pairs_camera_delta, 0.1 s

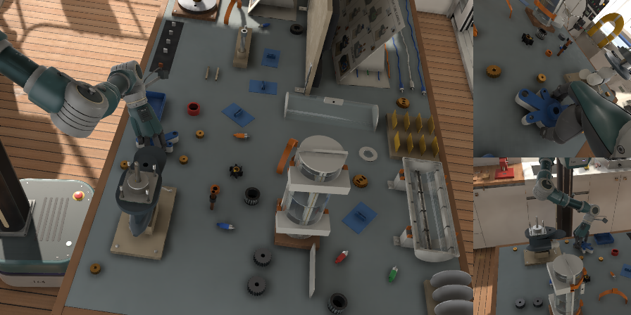R -245 -40 1463, -6 63 77, 54 67 -51, 52, tips 14 12 124, 23 79 125, 6 79 125, -10 43 56, -22 42 51. Camera 1163, 9 -62 -78

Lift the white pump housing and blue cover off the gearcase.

position x=+0 y=+4 z=+4 rotation rx=+0.0 ry=+0.1 rz=-0.1 grip=-15 thumb thumb_x=+2 thumb_y=+34 thumb_z=-7 index index_x=-2 index_y=-17 index_z=-3 middle middle_x=+0 middle_y=-16 middle_z=-4 ring ring_x=+0 ring_y=+0 ring_z=+0 little little_x=+0 little_y=+0 little_z=+0
